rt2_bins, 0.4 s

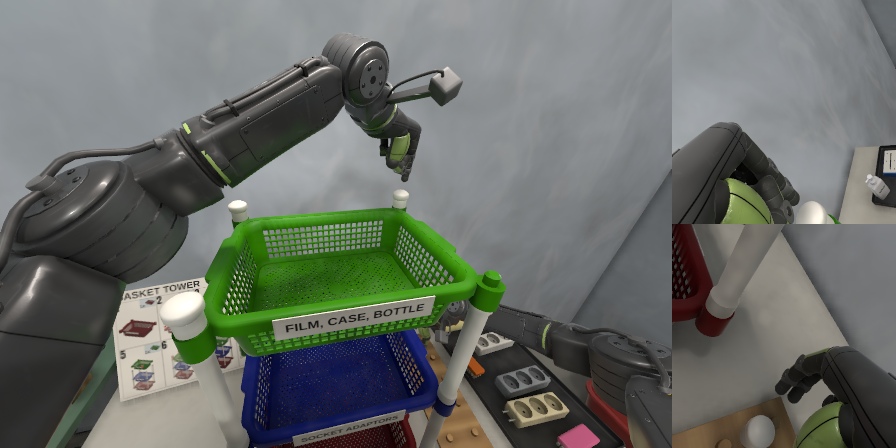R 570 -300 74, 0 1 -100, 70 71 0, 54, tips 15 12 124, 24 81 125, 6 82 125, -10 40 66, -22 39 60. L 533 -189 615, 22 -21 -95, -67 67 -30, 0, tips 21 -44 80, 18 -47 124, 6 -44 74, -10 -40 66, -22 -39 59. Base. Head -6 26. Camera 116 -12 725, 89 -9 -44, -10 -99 0

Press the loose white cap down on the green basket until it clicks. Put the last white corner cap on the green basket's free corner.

0 128 128 128 128 128 128 110 128 128 128 128 128 128 128 128 128 128 128 128 128 128 128 128 129 128 128 128 128 255 128 128 128 128 128 128 128 128 128 128 128 128 128 128 128 128 128 128 128 128
